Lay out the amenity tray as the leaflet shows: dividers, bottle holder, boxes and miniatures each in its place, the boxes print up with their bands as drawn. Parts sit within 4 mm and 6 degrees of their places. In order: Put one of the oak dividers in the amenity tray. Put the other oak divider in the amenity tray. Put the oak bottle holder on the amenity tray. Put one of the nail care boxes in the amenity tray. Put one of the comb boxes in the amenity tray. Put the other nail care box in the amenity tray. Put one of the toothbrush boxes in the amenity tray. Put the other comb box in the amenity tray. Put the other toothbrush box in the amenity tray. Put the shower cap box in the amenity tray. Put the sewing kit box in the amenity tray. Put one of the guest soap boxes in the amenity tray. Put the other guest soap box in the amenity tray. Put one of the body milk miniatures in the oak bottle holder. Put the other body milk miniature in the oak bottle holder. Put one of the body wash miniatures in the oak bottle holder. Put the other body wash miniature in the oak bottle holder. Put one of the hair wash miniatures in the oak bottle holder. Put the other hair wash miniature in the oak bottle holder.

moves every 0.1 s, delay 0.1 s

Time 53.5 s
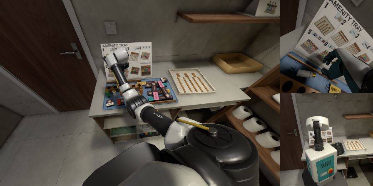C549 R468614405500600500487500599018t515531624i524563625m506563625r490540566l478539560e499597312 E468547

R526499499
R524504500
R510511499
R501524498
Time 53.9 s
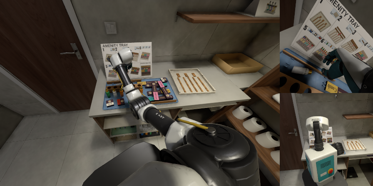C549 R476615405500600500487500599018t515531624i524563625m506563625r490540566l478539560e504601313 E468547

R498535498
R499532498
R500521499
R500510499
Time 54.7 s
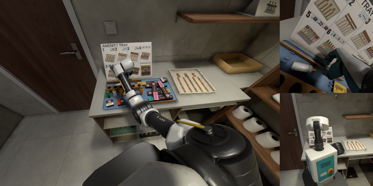C549 R476630405500600500487500599018t515531624i524563625m506563625r490540566l478539560e506606309 E468547

R499499498
R498501498
R498509498
R499517498
R500517498
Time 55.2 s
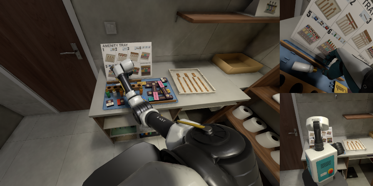C549 R475633405500600500487500599018t515531624i524563625m506563625r490540566l478539560e507607309 E468547

R500509499
R500502499
hold
hold
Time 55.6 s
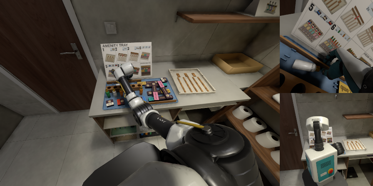C549 R475637405500600500487500599018t515531624i524563625m506563625r490540566l478539560e507607308 E468547

hold
Rt500504500i500496500m500496500
hold
Ri500496500m500496500
Rt500503500i500496500m500496500
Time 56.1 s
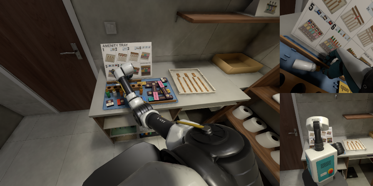C549 R475637405500600500487500599010t515534624i524560625m506559625r490540566l478539560e507607308 E468547

Rt500503500i500496500m500496500
Ri500495500m500496500
Rt500503500i500495500m500496500
Rt499499500i500495500m500495500
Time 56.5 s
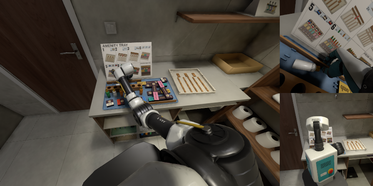C549 R475637405500600500487500599004t515536624i524555626m506555625r490540566l478539560e507607308 E468547

Rt500501500i500499500m500500499
Rt500506498i499498498m500499498r500501499l500500499
Rt501511497i499497498m500497498r500500497l501500497
Rt501512496i499495498m500496498
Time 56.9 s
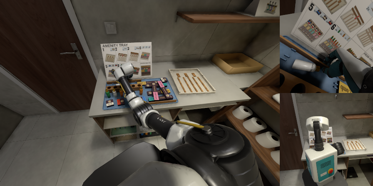C549 R475637405500600500487500599003t515537624i524555625m506555625r490540565l478539559e507607308 E468547

R500495499t501510497m500495498r500500497l501501497
R500489499i498494498r500500497l501501497
R499478499r500500497
R499465499r500500497l500500498
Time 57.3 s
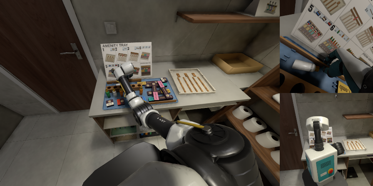C549 R475633405500600500487500599002t515538624i523554625m507554625r490540561l479540555e507606309 E468547

R503457499500498500500r500500497l500500498
R509455500500496500500
R520462502500492500500r500501498l500501498
R533473504500486500500
